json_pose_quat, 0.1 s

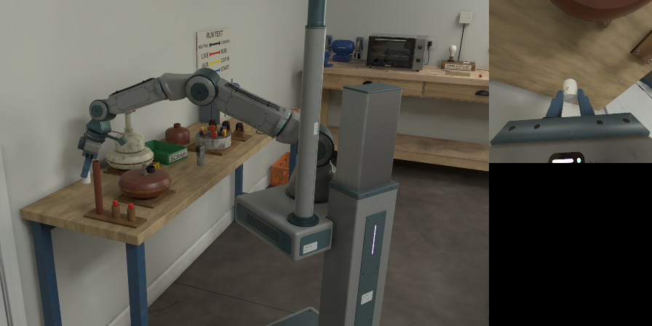R 564 560 79, 14 30 -94, -91 41 -1, 27. Base. Camera -1016 1000 667, 78 -53 -33, -56 -83 2
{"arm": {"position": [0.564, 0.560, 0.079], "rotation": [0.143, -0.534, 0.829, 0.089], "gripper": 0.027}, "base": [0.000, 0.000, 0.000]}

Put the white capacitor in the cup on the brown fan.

{"arm": {"position": [0.542, 0.523, 0.107], "rotation": [0.123, -0.574, 0.805, 0.086], "gripper": 0.001}}
